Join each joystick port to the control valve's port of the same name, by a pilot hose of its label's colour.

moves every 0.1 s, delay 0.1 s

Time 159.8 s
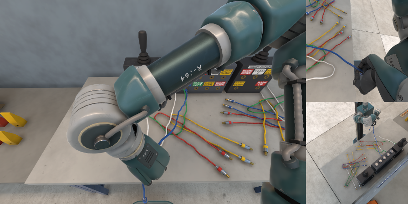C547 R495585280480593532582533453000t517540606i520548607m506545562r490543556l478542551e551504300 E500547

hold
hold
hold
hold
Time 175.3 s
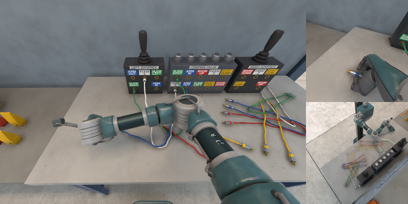C547 R423627322453588496496502600012t517528606i517566608m506543574r490540566l478539560e528580312 E500547

Re501509497
R500503499
hold
hold
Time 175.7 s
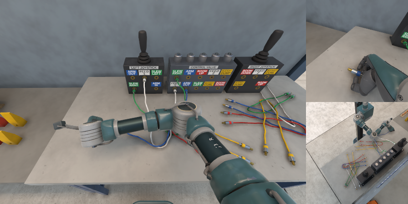C547 R422629322453588497496502600012t517528606i517566608m506543573r490540566l478539560e528584310 E500547

R500500499t500503500i500497500
R499498499t500505500i500495500
hold
Ri500495500
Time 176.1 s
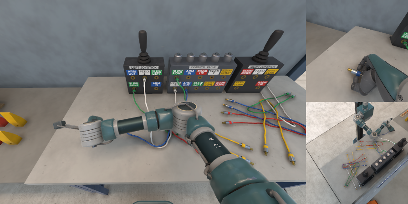C547 R422629322453588497497502600008t517530606i518564608m506543573r490540566l478539560e528584310 E500547

Ri500495500
Rt500497500i500499500
Rt501509495i502490494m500500499r500500499l501500499
Rt503520488i504482487m500500497r500500497l501500497
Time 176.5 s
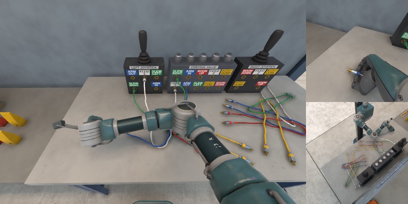C547 R422629322453588497497502600005t517531607i518560608m506543574r490540566l478539560e528584310 E500547

Rt504528482i506476481
Rm500500497r500500497l501500497
R501499499t503524485i505477484m500500497r500500497l501500497
Rt503520488i505480487m500500497
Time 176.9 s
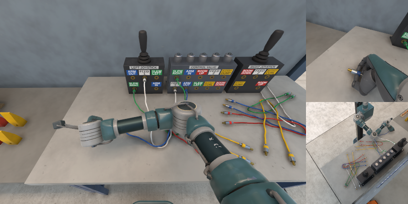C547 R422629322453588497497502600002t518534605i518559607m507543571r490540563l479539557e528584310 E500547

Rt502516491i504483490m500500497r500500497l500500498
Rt502512493i503486492m500500497r500500497l500500498
Rm500500497l500500498
Rm500500497r500501497l500501498
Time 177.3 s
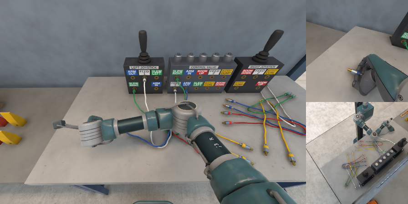C547 R422629322453588497497502600002t517535606i518559608m507543567r490540559l479539554e528584310 E500547

R500498499
R499494498m500501498l500501499
R498489498500501500500
R498483497r499502499l500501499
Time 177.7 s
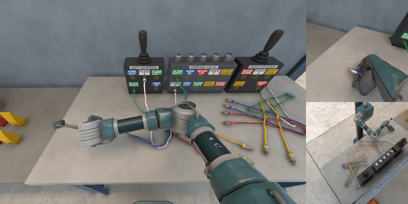C547 R422628322453588497497502600002t518534606i518559608m507543564r490541557l479540552e528583311 E500547

R501477499500503500500
R506473503500506500500
R512472509499511500500
R519474513497516500500e504481506
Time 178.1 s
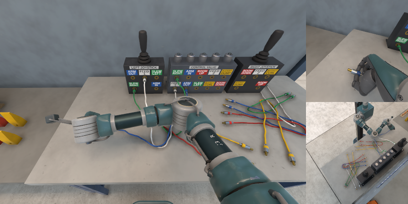C547 R423619323453588499502502600002t518534606i518559608m507544563r490542556l478541551e527579312 E500547

R524476516495521501500e506476507
R527478518495525501500e506473507
R529481520494527501500t501514493i503485491m500501499r500501500l500501500e505471506
R530484520494527502500t502515491i504484489e509468506
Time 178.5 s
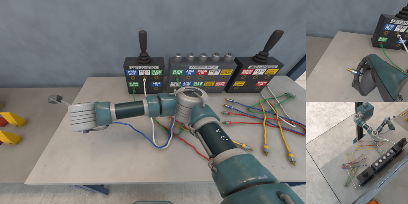C547 R432609330453588507530508595002t518534606i518559608m507544563r490542556l478541551e529570314 E500547

R531486521495526503500t502517490i504482488e512469505
R533487522495525503500e514480503
R533488523495526503500e513493501
R531490521495526504500t501513493i503486491r500500499e513491501
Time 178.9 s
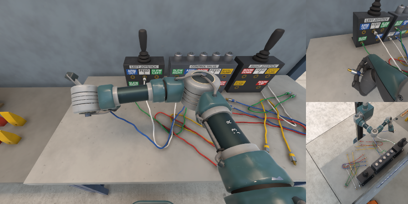C547 R445602339453587518562517576003t518534606i518559608m507545562r490543556l478542551e534558316 E500547

R529493519496527505500t501512494i503486492e510482502
R527492519497528506500
R525491519497528506500
R524493520497527506500
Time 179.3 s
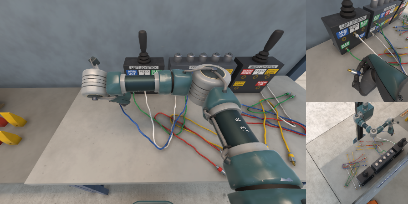C547 R458599349456585531585527545003t517534606i518558608m507545562r490543555l478542551e538553317 E500547

R524494524498525506500
R523496530499523505500
R516500533500518503500
R506505533500511501500
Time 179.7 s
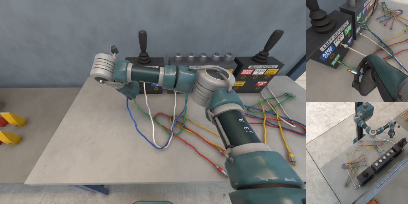C547 R469596360463582543593536511003t517534606i518558608m507545562r490543555l478542551e541554317 E500547

R499508526500505500500t502514492i503485490
R496508518t503517490i504483488
R497505509501500500500t503520488i504480486
Rt502516491i503483489l500500499
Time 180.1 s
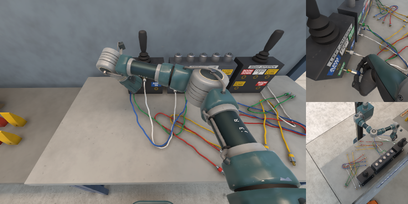C547 R470599372467582546593537501003t517534606i519558608m507545562r490543555l478542551e537555316 E500547

Rt502512494i503486492
hold
Rl501500500
R499500501499500500500
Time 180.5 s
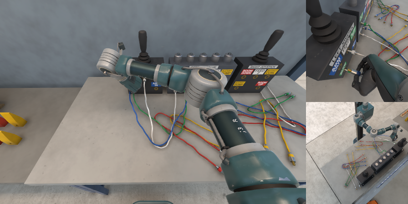C547 R470600373466582547593537501003t518534606i518558608m507545562r490543555l478542550e536555317 E500547

R500500505497500500500
R500499508496500500500
R500499509496499500500
R499499509
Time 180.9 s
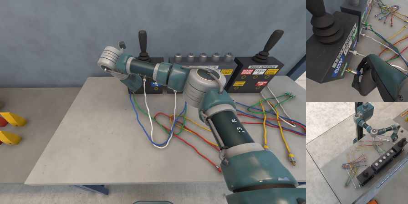C547 R470600375467584544593537500003t518534606i518558608m507545562r490543555l478542550e535555316 E500547

R499499508499500500500
R499499506
R499499505
R500499504
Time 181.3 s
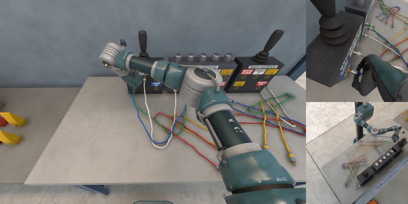C547 R470600378466585541593537499003t518534606i518558608m507545562r490543555l478542550e532554316 E500547

R500499503
R500499502
hold
R500500500500500500500t501514492i503485490
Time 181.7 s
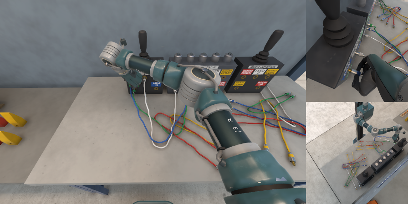C547 R470600380466585541593537499003t518534606i518558608m507545562r490543555l478542550e531554316 E500547

hold
Rt502515492i503484489
Rt503518490i503481487
Rt503521487i503479484
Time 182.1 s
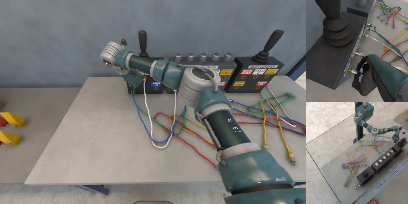C547 R470600380466585541593537499003t517534606i520558608m507545562r490543555l478542550e531554316 E500547

R498498500500499500500t504524485i505477482
R498497501500498500500t504523485i505477482
R498497504
R498498507t504526483i506475479
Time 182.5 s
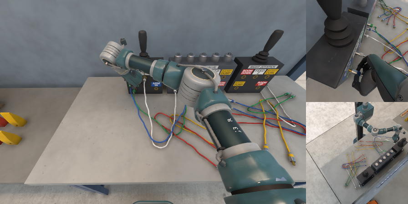C547 R470599381466585541593537500003t517534606i518558608m507545562r490543555l478542550e531554316 E500547

R497498510t505526482i507474478
R496498512
R496497514
R497497515
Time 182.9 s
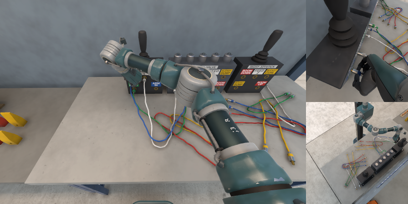C547 R469599383466585540593537500001t516536605i518560608m507545562r490543555l478542550e528554317 E500547

R497498515
R497497513
R498497511
R499497508
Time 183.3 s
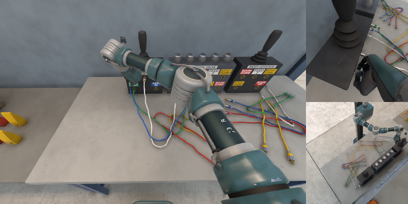C547 R469599387466585540593537500001t515538604i518562608m507545562r490543555l478542550e524554316 E500547

R500498504
R500498500
R500498499
Re499487499
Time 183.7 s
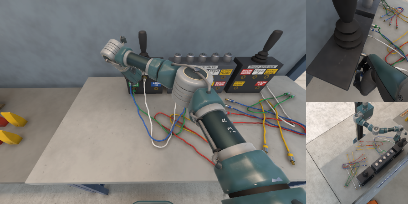C547 R469599386465585541593538500001t515538604i518562608m507545562r490543555l478542550e526554316 E500547

hold
hold
R499498498t503513492i504483491
R499498496t499500500i500499500
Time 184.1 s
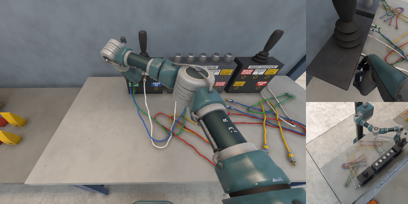C547 R469599385465585540593538501001t516538604i518561608m507545562r490543555l478542550e527553316 E500547

Rt500499500i500501500
R498499496t500499500i500502500
R499500491t500498500i500501499
R500500485t500497501i500502499
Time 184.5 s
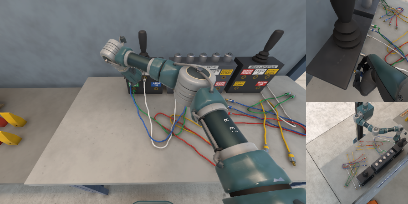C547 R469599384465585541593537501004t516536605i518564609m507545562r490543555l478542550e528553315 E500547

R501500482t500496500i500503499
R502501483
R502501489t500497500i500501500m500500501r500499501l500499501
R502501495t501497501i500499500m500499505r500497503l501498503
